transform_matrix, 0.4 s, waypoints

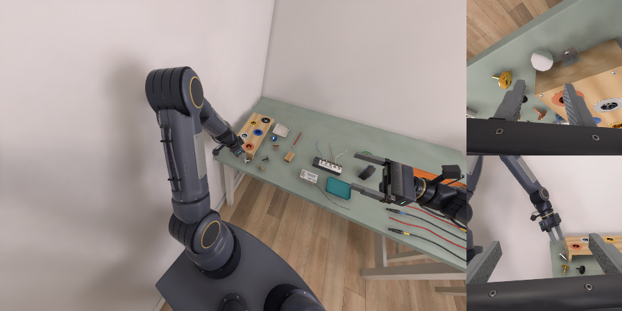R 464 -91 327, -15 99 -7, 99 15 8, 110. L 467 330 95, 42 -17 -89, 45 89 4, 48. Camera 33 47 721, 49 38 -78, 61 -79 0
right matrix: -0.085 0.985 -0.147 0.464 0.057 0.153 0.987 -0.091 0.995 0.076 -0.070 0.327; gripper: 0.110
left matrix: -0.788 0.446 0.424 0.467 0.413 0.894 -0.174 0.330 -0.457 0.038 -0.889 0.095; gripper: 0.048

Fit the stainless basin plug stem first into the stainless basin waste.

right matrix: -0.086 0.985 -0.148 0.463 0.057 0.153 0.987 -0.091 0.995 0.077 -0.069 0.327
left matrix: -0.782 0.555 0.284 0.468 0.521 0.832 -0.190 0.329 -0.342 -0.001 -0.940 0.067
